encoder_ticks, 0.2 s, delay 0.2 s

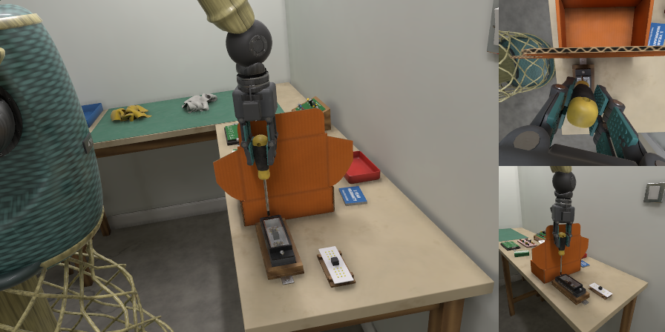R joints 155 -7 17 127 3 -27 126, 558 -48 221, 0 5 -100, 94 -34 -2, 31. Torso joints 658. Camera 456 -809 549, 9 90 -42, 98 -15 -12
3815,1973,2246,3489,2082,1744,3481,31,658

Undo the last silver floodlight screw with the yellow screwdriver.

3811,1968,2250,3482,2086,1741,3483,21,658
